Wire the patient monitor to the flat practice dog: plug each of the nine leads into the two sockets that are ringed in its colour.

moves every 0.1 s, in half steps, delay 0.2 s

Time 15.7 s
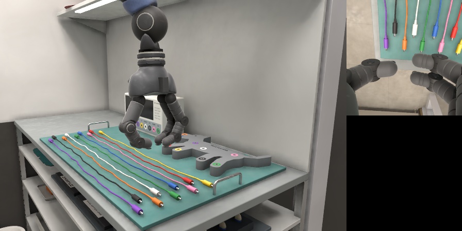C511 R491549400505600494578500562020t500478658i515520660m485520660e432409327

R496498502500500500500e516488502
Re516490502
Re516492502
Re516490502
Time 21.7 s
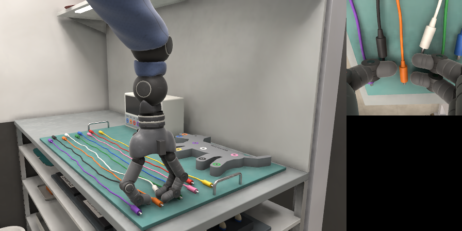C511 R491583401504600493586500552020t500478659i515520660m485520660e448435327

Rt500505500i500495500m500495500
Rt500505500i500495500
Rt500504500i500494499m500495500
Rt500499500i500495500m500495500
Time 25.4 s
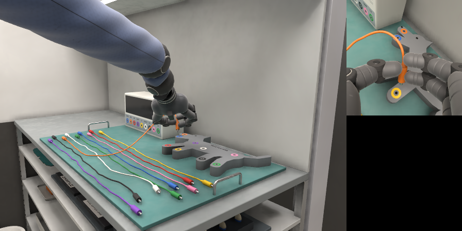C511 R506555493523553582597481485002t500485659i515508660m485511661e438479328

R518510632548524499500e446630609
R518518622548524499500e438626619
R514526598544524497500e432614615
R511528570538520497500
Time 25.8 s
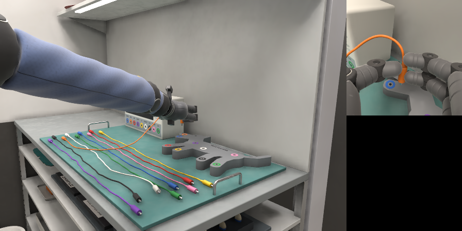C511 R511556520536525590593491466002t500485659i515508660m485511661e428504350

R507528542528516500500
R502522520518510500500
R498512508510506498500t500519488m500483490
Rt500517489i500487492m500484491
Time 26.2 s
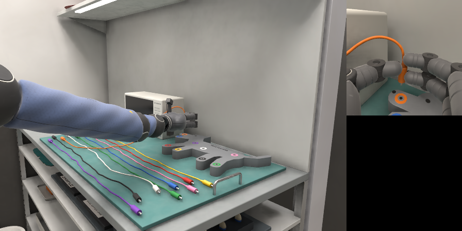C511 R514561530545506589589499455001t500485659i515508660m485511661e418518366

Rt500515491i500489494m500486493
R498498502500502500500
R498498502
hold
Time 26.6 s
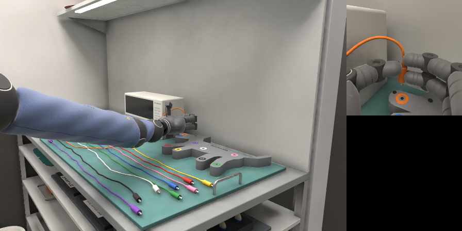C511 R513562530546504589589499454002t500485659i515508660m485511661e416520367

hold
R496504496496500498500
R494512490494500494500
R496518490494500494500
R496520494496500494500
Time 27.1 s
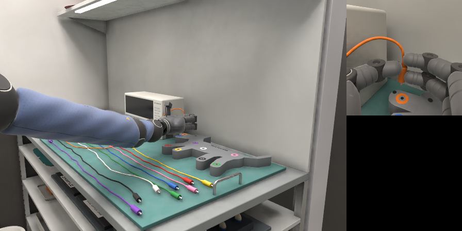C511 R513563529547505588588497453002t500485659i515508660m485511661e416520366

R498518498
R498518500
R498514502e502498512
R498514502e502498512
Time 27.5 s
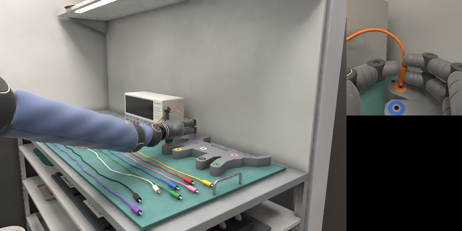C511 R513567528547506588588493454002t500485659i515508660m485511661e415521367

R498516502t500516490i500488493m500485492
R498518500t500518488i500486491m500484490
R498518500t500520487i500485491m500482490
Rt500521486i500484490m500482489
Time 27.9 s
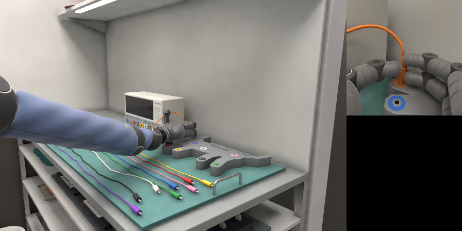C511 R513569528547505588588493454002t500485659i515507660m485511661e415521368

R498504502
R498500500m500481489
R498498500
hold
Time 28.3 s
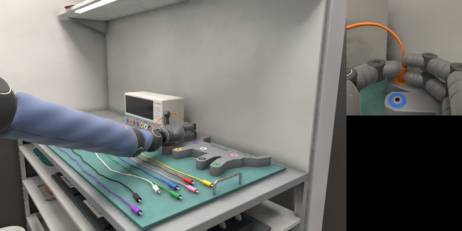C511 R513570528547506588588493454001t500485660i515507660m485511661e415521368

hold
Rt500519487i500486491m500483490
R498498502t500510493i500496495m500493494
Rt500498499i500508499m500505498
Rt500493501i500513500m500510499
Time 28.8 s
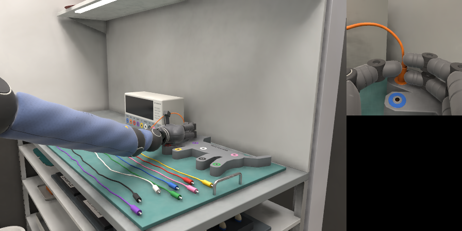C511 R513570528547506588588493454001t500485660i515507660m485511661e415521368

Rt500492500i500513500m500510499
R498498502t500493500i500508501
Rt500498499m500502500
hold
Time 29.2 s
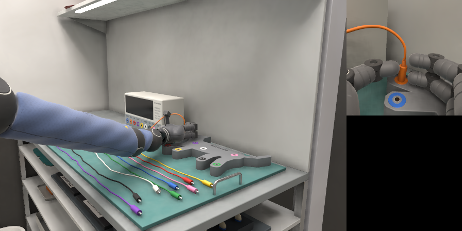C511 R513570528547506588588493454018t500479660i515519660m485520660e415521368

hold
R498496504
R498496502
R496496496
R490492484498498500500
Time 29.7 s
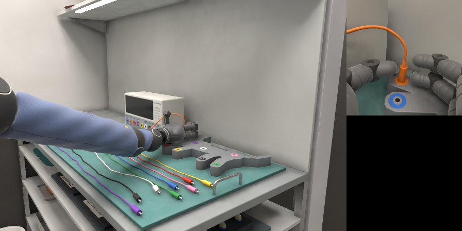C511 R513570528547506588588493454020t500478659i515521660m485521660e415521368

R482480470492496500500
R477470452482492498500e535458417
R473462430470484498500e556424391
R477464410460478497500e568396383
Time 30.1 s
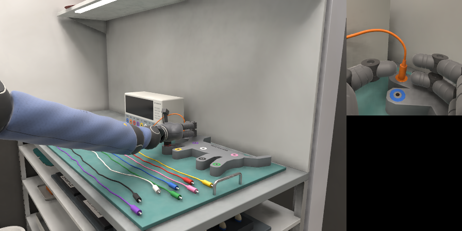C511 R510567522545511589589490456020t500478659i515521660m485520660e418518357

R482474390452474497500e560392383
R486486378446470497500e554386399
R488496372444468499500e555370419
R490502366440468499500e559354439
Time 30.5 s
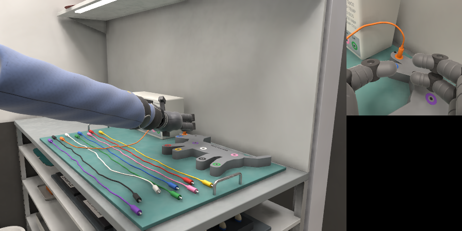C511 R506563500531539587594477477020t500478659i515521660m485520660e429497332

R490508366440468499500e555354461
R492506364438468497500e550356479
R492506364438468497500e544364499
R490506366438468499500e540370517
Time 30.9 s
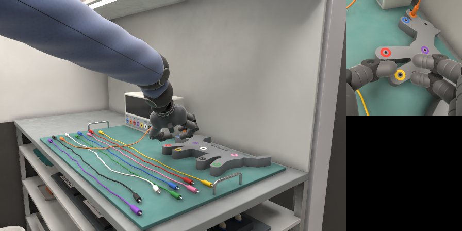C511 R503565471516571569595471508020t500478659i515521660m485520660e440469321

R490506364438468499500e536378529
R490508370438470499500e533392545
R490514376438470499500e531408566
R490520394440472499500e527424582
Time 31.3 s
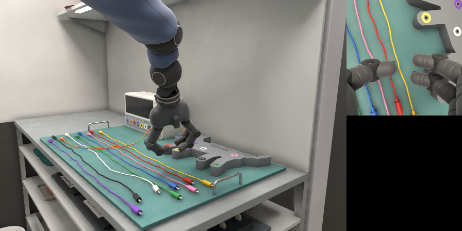C511 R501568442506593537590479539020t500478659i515521660m485520660e446445323

R493526420446474497500
R495530450454478499500
R498526476466486499500
R498516494480492498500
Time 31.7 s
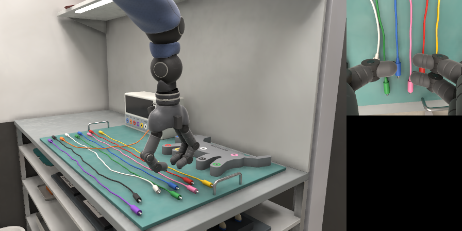C511 R500573423504600503580495559020t500478659i515521660m485520660e451434338

R498506500490496500500
hold
hold
hold
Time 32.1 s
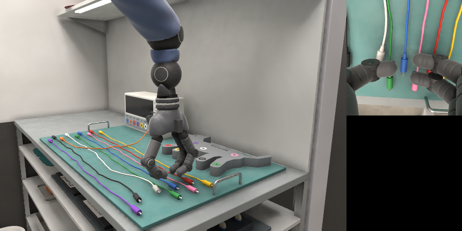C511 R500576422505600494578500562020t500478659i515521660m485520660e452434345

R498502504498508498500
R498506506498516498500
R496514506500518500500
R498518504500516500500
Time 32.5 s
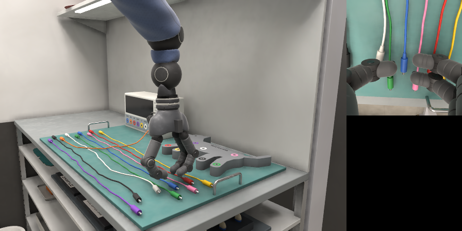C511 R500577422505600493581500558020t500478659i515521660m485520660e452435346

R498520500500510498500
R498520502
R498518502
R498512502e500508510
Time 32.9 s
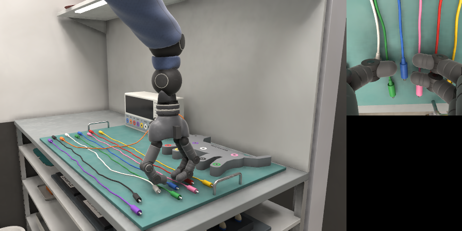C511 R500581422505600493586500551020t500478659i515521660m485520660e451439347

R498510502
hold
hold
hold
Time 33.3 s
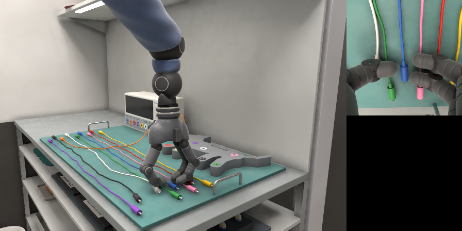C511 R500582422504600492586501552020t500478658i515521660m485520660e451439348

Rt500500502
hold
R496508502500500502500
R498508502498500512500t500499502
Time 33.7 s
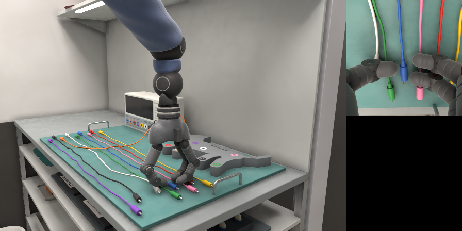C511 R500582423503600492586501552020t500478658i515521660m485520660e452439349

R498506502498500514500
R496506502500500508500m500501501
R496508500t500500499m500502502
hold
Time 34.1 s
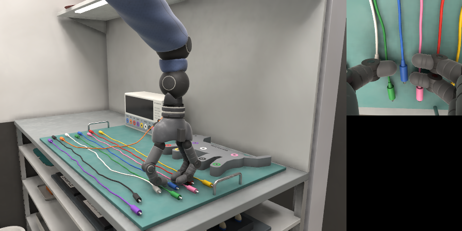C511 R500582423497600492586507551019t500477660i515520660m485519659e452440351

R498508500498500504500m500503503
hold
hold
R498508502i500501501
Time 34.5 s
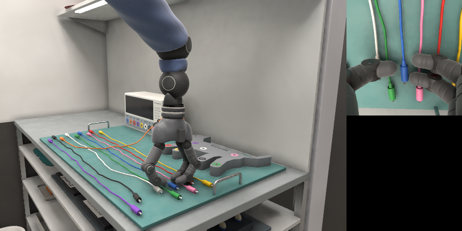C511 R500582422497600492586506551019t500478659i515520660m485519659e452440351

Rm500504503
hold
R496506502502500504500
R496506502506500504500m500505503
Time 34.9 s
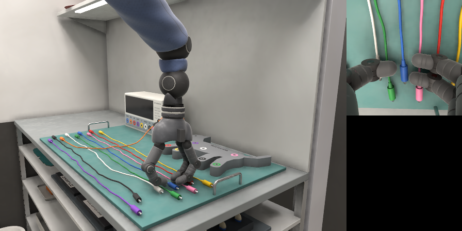C511 R500582423497600492586506551019t500478659i515520660m485519660e452440351

hold
hold
R498506502
hold
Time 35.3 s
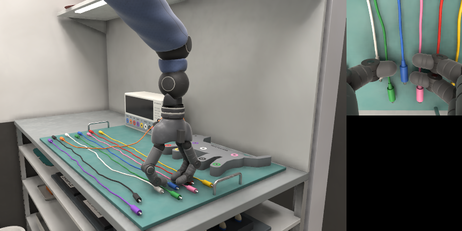C511 R500582423498600496586504551020t500478659i515521660m485520660e451441348

hold
hold
Rt500503500i500497500m500500502
Rt500505500i500494500m500496501
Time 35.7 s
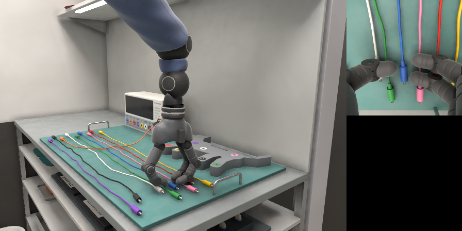C511 R500582423498600496586504551020t500478659i515521660m485520660e451441348

Rt500505500m500495500
Rt500504500i500494500m500495500
Rt500503500i500494499m500495500
Rt500503500i500494499
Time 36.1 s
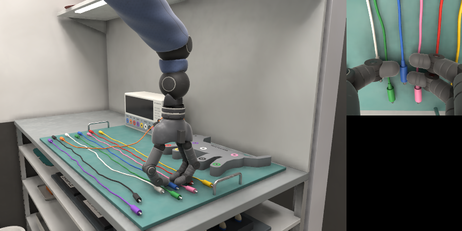C511 R500582423497600495586505551009t500482658i515515661m485514660e451441348

R496504500500500500500t500501500i500495500m500495500
Rt500499500i500495500m500501500
Ri500495500
Ri500495500m500501500
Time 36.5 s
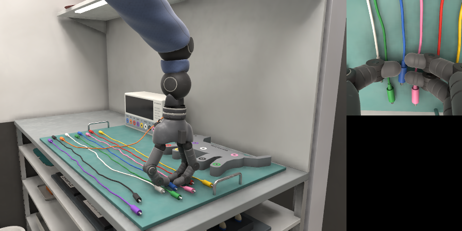C511 R500582423496600495585506551004t500484658i515509660m485512660e451441349

Rt500506498i500496498m500495498
Rt500513494i500492494m500489495
R498502502t500520488i500487490m500483491
Rt500520488i500485490
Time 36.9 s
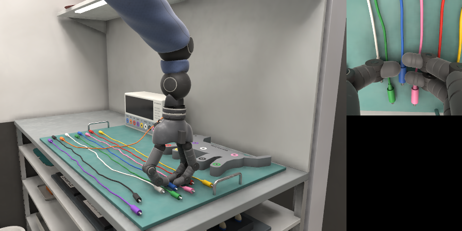C511 R499582423495600495585507551003t500484658i515507661m485512660e451441349

Rm500482490
hold
Rt500520487i500484489
hold
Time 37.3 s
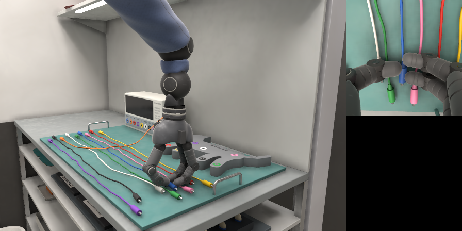C511 R499582423496600495586506551002t500485659i515507661m485512660e451441349

hold
R498496502
R498486504502500498500
R498468514508504498500
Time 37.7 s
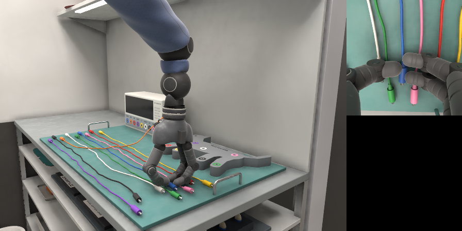C511 R499582423496600495586506551002t500485659i515507661m485512661e451441349

R500450528514508498500
R501434550526516498500e495488450
R501426570538524495500e491500430
R503424590546528495500e481520416
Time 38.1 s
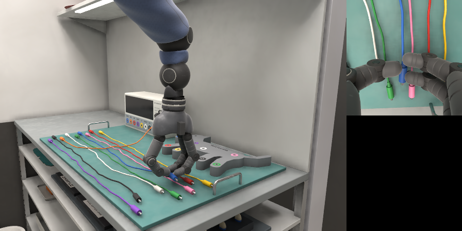C511 R500573429498600505589500546002t500485659i515507661m485512661e451438341

R504428602552532495500e477544418
R504442614556534495500e473568426
R504458620558534493500e469592440
R504478630558536493500e465616461
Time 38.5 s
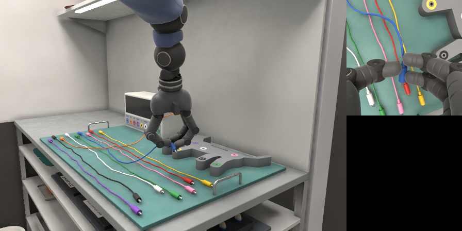C511 R501559450506592539596484522002t500485659i515507661m485512661e447444326

R504490634560536493500e462630479
R502502638560536493500e456648499
R504502636558536491500e450656521
R502506640560536491500e443664543
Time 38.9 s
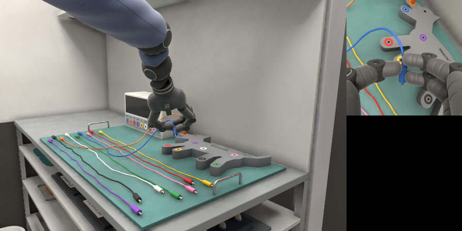C511 R503555477523570568597478490002t500485659i515507661m485512661e440468322

R502506636560536491500e437662565
R504514624558536491500e427660583
R506520610554536491500e420654599
R505526586550532491500e418636601
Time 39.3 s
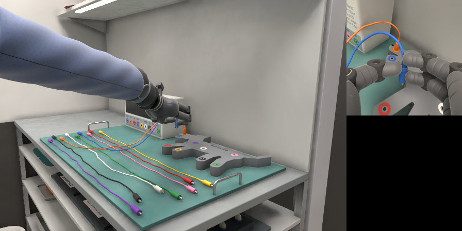C511 R505556506544538581590484458002t500485659i515507661m485512661e429499335

R505532566546528493500e420618601
R507528536532522493500e437582579
R502524518520516496500e455554557
R500512506512510496500e475528532
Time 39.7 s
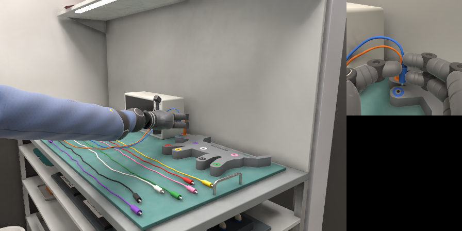C511 R507561519560512579580496440002t500485659i515507661m485512661e415521353

Re488512518
hold
hold
hold
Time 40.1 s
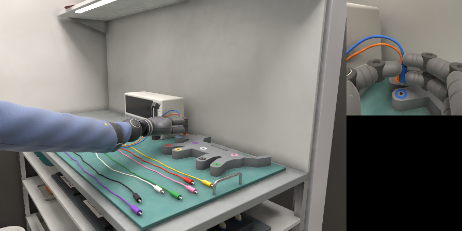C511 R508563520564507577577498436002t500485659i515507661m485512661e411525357

hold
hold
hold
hold
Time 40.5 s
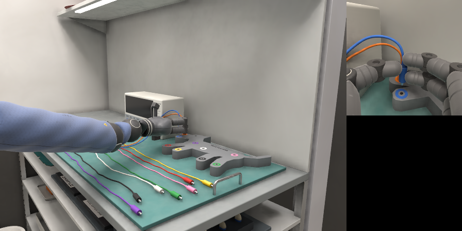C511 R508563520564507577577498436002t500485659i515507661m485512661e411525357

hold
hold
R498504502500500502500
R498512500
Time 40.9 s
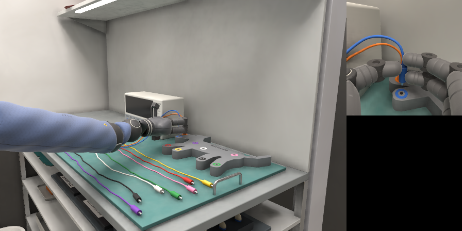C511 R508563520564507577577498436002t500485659i515507661m485512661e411525357

R498516500
R498516500500500502500
R498516500
R498514502
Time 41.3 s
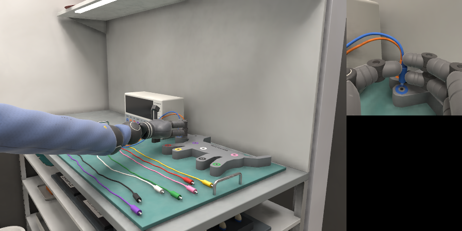C511 R508566520564508577577500436002t500485659i515507661m485512661e410526358

R498514502
R496516500t500519487i500485490m500482490
R496518500t500516490i500488492m500485492
R496522498500500500500t500518488i500486491m500483491
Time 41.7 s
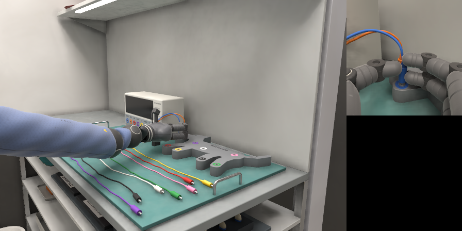C511 R508569520564508577577500436001t500485659i515506661m485512661e409527359

R496520500t500520487i500485490m500482490
Rt500521486i500484489m500481489
R498508500e506496500
R498502500
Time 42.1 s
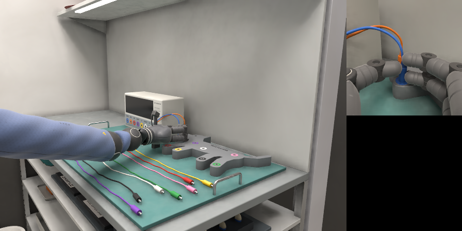C511 R507570519564507577577500436001t500485659i515506661m485512661e408528360

hold
hold
R498498502
hold
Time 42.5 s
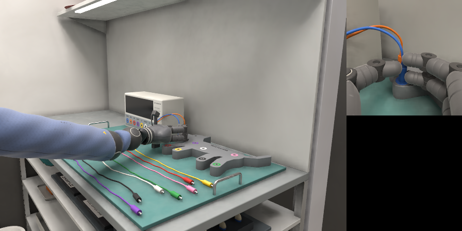C511 R507570519564508577577500436001t500485660i515506661m485512661e409527359

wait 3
Rt500517489i500489492m500486491
R498500502t500505495i500502497m500497496
R498502502t500495498i500512499m500507498
Rt500493500i500515500m500509499
Rt500492501i500514501m500510500
